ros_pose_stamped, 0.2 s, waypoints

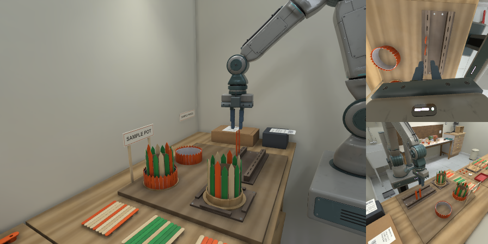R 439 64 171, 0 0 -100, -97 -25 -1, 18. Camera 110 801 363, 61 -76 -21, -78 -62 -4
pose: {position: {x: 0.4390, y: 0.0637, z: 0.1709}, orientation: {x: -0.792, y: 0.611, z: 0.000, w: 0.003}}
gripper: {position: 0.0179}

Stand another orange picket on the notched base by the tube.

pose: {position: {x: 0.4439, y: 0.0474, z: 0.1569}, orientation: {x: -0.756, y: 0.655, z: -0.001, w: 0.003}}
